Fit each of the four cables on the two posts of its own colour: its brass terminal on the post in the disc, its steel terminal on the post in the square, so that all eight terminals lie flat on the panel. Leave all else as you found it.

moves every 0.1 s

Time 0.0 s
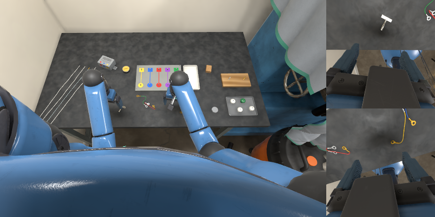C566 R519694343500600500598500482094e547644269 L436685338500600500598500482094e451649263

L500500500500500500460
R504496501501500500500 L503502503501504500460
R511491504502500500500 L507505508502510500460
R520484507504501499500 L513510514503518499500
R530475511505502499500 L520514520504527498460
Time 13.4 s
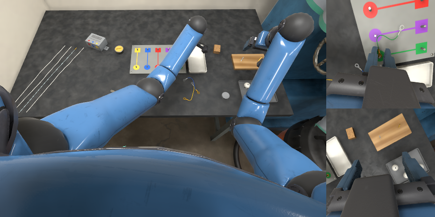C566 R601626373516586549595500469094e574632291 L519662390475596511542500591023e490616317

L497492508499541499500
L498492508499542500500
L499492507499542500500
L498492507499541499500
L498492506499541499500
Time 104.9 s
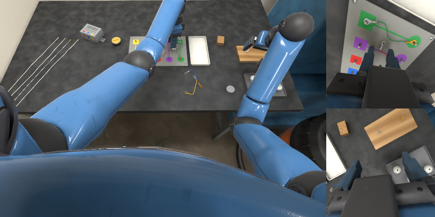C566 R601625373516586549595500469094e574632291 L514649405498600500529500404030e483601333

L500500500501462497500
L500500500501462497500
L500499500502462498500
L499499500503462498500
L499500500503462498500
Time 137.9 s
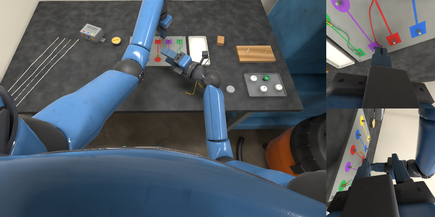C566 R505631373428517568468406489050e556648258 L504646416513598518421499561003e474609331

L498503500
L499503500
L500503500
L500503500
L500504500
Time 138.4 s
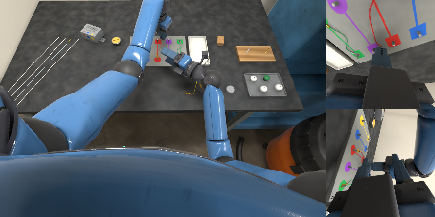C566 R505631373428517568468406489050e556648258 L503648416513598518421499561003e473609331

L500505500
L500506499
L500506499
L500504500
hold
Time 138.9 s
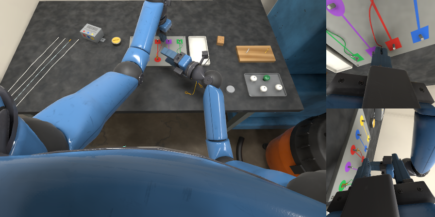C566 R505631373428517568468406489050e556648258 L503651416513598518421499561003e473610330

hold
L500499500
L500498500
L501498501
L501498501
L500498500
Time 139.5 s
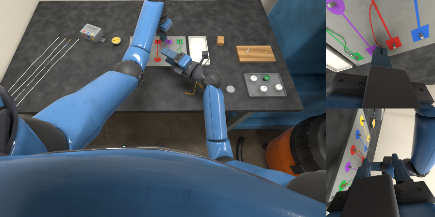C566 R505631373428517568468406489050e556648258 L503650416513598518421499561003e473610331

L500498500
hold
L500499500
L500499500
hold
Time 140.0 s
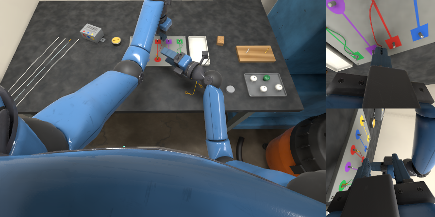C566 R505631373428517568468406489050e556648258 L503650416513598518421499561003e473609331

hold
hold
L500502499
L499503499500499500500
L497503499501499501500
L495502500501499501500
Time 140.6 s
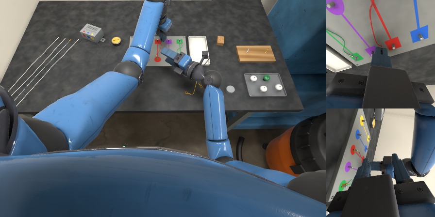C566 R505631373428517568468406489050e555648258 L503651416512598519420498560003e473610330

L493501500500498501500
L491500501500498501500
L491500501500498501500
L491499501
L491499501500499501500
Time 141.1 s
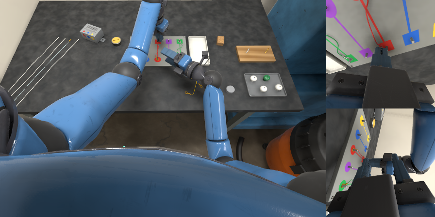C566 R505631373428517568468406489050e556648258 L498651416510598519418497558003e472611330

L492500500500499502500
L493501499
L494501500500499501500
L496502500499499500500
L499503500497500500500
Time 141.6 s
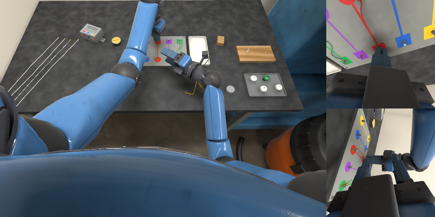C566 R505631373428517568468406489050e556648258 L495652417508598519417496556003e470611330

L500503500497500500500
L500502500497500500500
hold
hold
hold
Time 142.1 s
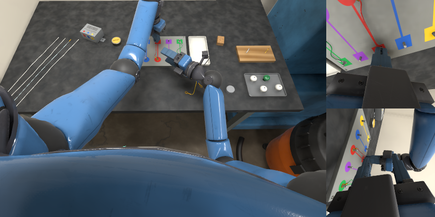C566 R505631373428517568468406489050e556648258 L495653417508599514418498557003e471609332

L500501500
L500501500500500500510
L500501500500500500506
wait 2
L500501500
hold
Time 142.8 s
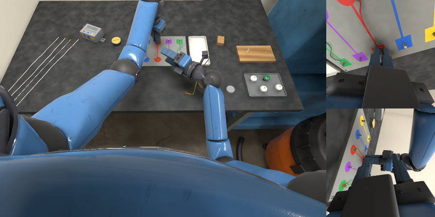C566 R505631373428517568468406489050e556648258 L495653417508599514418498557008e470609332

hold
hold
L500501500
L500503500497500502500
L500505500493500503500
L501505501492501503500
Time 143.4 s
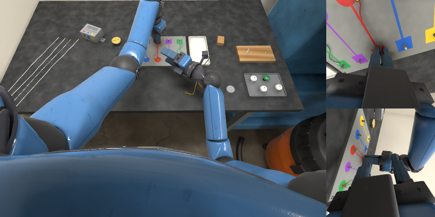C566 R505631373428517568468406489050e556648258 L495655417505599509418499557008e471605334

L500504500493501504500
L500502499
hold
hold
hold
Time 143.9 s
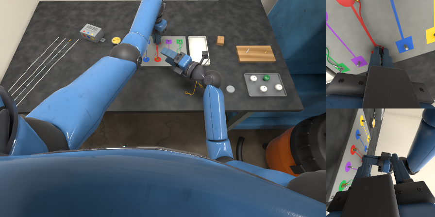C566 R505631373428517568468406489050e555648258 L495656417502600503418500557008e473598338

L500500500499500500512
L500499500
hold
L500498500500500500520
L500491500
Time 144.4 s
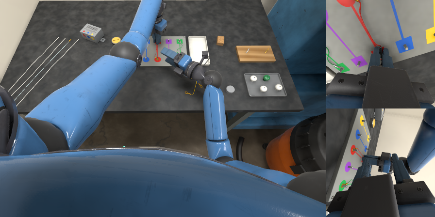C566 R505631373428517568468406489050e556648258 L495656417502600502418500557011e473597338

L500484500501500500525
L500483500
L500486499
L500490500
hold
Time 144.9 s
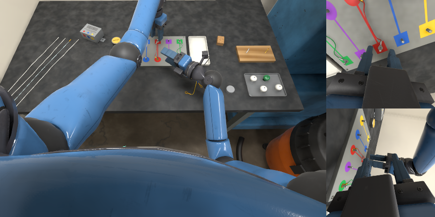C566 R505631373428517568468406489050e556648258 L495648417502600503418500557036e473597338

hold
hold
R510500500498503498500 L503498496499507500486
R522500501496506496500 L506496492499516501500
R536500501493510494500 L510494488499526502500
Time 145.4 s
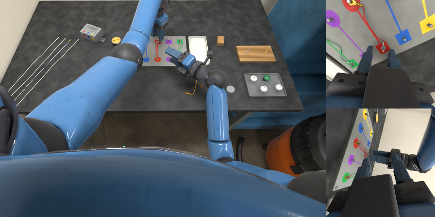C566 R511631373434523571464407496050e556648257 L497647414501600501429500571035e474598337

R548500501491514492500 L512493485499533502500
R557500501489517490500 L514494483499537502500
R563500502487518490500 L514495482499539503500
R565500502485519491500 L514496483500539504500
R565501501485519492500 L515497484501539504500
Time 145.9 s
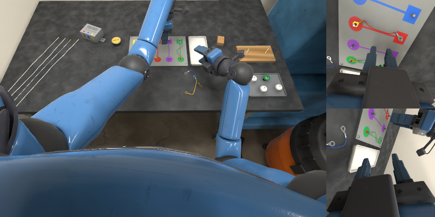C566 R545631374465550579453417531050e559647260 L504644405496600502495498600022e479605332

R565500500485519492500 L514498484502539503500
R565499499484519493500 L514498484503539503500
R565499498484518494500 L515499484505538504500
R565500498483518494500 L515500485506538504500
R565499498483519495500 L516500485504539504500
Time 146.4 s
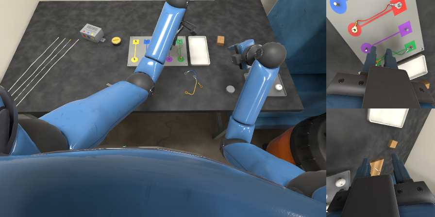C566 R581631373499575567462438569050e566642275 L513644397495599515565492576022e483615323

R563498497483518496500 L515500484503539505500
R557499497484516497500 L515500484504539504500
R548499497486514498500 L516500484504539504500
R535498497490510499500 L516501483502539504500
R521498498494506499500 L517502483501538504500
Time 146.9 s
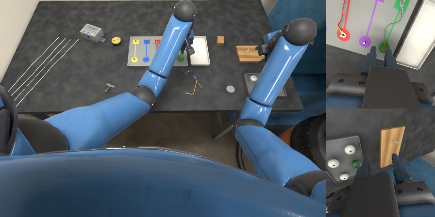C566 R607630371515588545481458589050e576633289 L522644387501597522599496510022e484623314

R510499500497503499500 L516504483501538503500
L516505483502539502500
L517506483502539501500
L517507482502539500500
R500500499 L516509482502537500500
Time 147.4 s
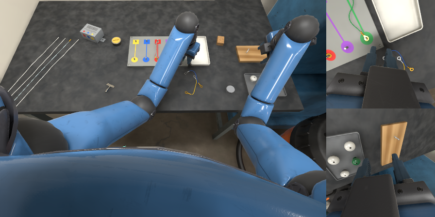C566 R608630371517589543482460590050e577632290 L531647378515597520579500439022e484628308

L515510484501534499500
L511508488500526499500
L507506492500516500500
L503503496500508500500
hold
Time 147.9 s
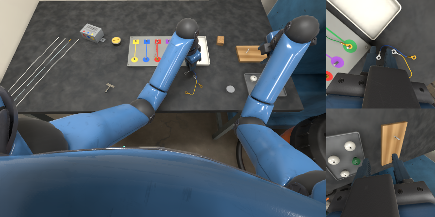C566 R608630371517589543482460590050e577632290 L536651373522597514553500415022e483630305

L500500500
L500500500
L500500500500500500492
L499505499
L499511498500501500500
L499513498
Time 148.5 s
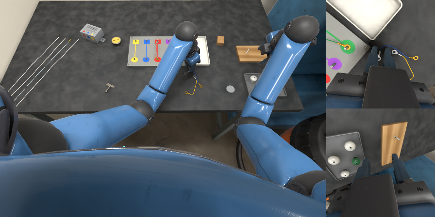C566 R608630371517589543482460590050e577632290 L535654372522597514553500415014e482631304

L500513500
L500511500
L500507500
hold
hold
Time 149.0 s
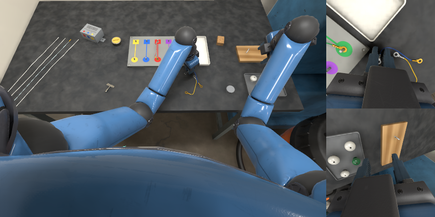C566 R608630371517589543482460590050e577632290 L535658372522597514553500415014e481632303

L500500499500501500486
hold
hold
hold
hold
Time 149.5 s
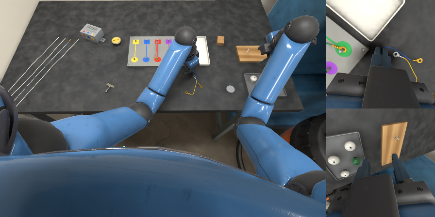C566 R608630371517589543482460590050e577632290 L535658372522597514552500415004e481632303

hold
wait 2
L501491501
L502481501
L501471503501501499500
L498467505501502499500
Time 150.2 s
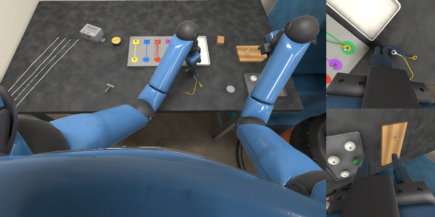C566 R608630371517589543482460590050e577632290 L536651373523596514551500414003e483630305

L491473510502504499500
L482485515502507499500
L474492522501511499500
L467496528501514500500
L462498534501516500500
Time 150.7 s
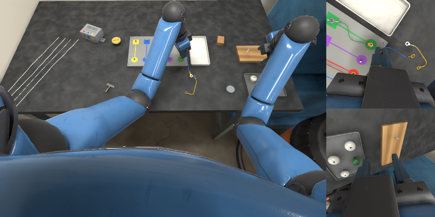C566 R608630371517589543482460590050e577632290 L525642383526596513536502407003e478626313

L459499537501517501500
L457499539500518501500
L457500540499519501500
L457501539499519501500
L458502538500519501500
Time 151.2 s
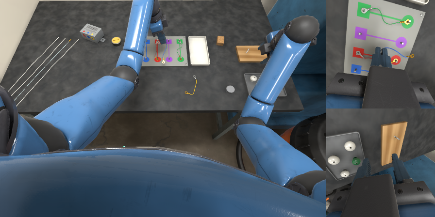C566 R608630371517589543482460590050e577632290 L503642403528596502505501400003e468612330

L463508533500516501500
L471513526500512501500
L484515515501507501500
L495514505501502501500
L500509500
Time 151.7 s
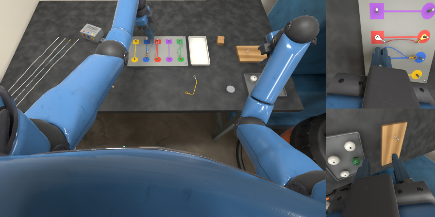C566 R608630371517589543482460590050e577632290 L488649416527596495482500402003e462598340

L501503499500500500500
L501500499
hold
hold
hold
L499502501
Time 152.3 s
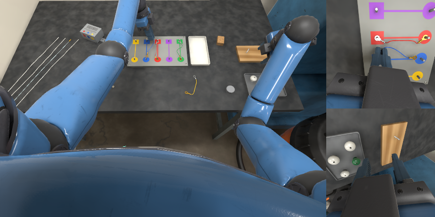C566 R608630371517589543482460590050e577632290 L488650416527596495482500402003e462598340

L497505501
L497506501
L498507501
L499510500500500498500
L499512500500500497533
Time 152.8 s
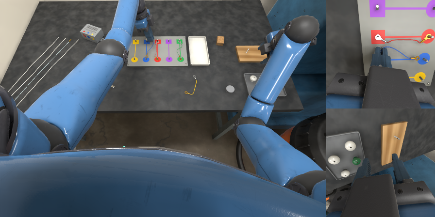C566 R608630371517589543482460590050e577632291 L487653417528596495482500402004e461597341

L499510500499500497500
hold
hold
hold
hold
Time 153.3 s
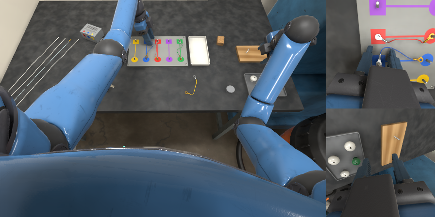C566 R608630371517589543482460590050e577632290 L487655417530595494482500402036e461597341

hold
hold
L500492500
L499484500500500501478
L494485501501497503500
L490491501501495504500
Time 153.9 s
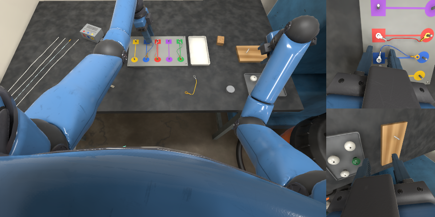C566 R608630371517589543482460590050e577632290 L486650417528596496484500401036e461598340

L492496501
L497499500500499501500
hold
L500500500
hold
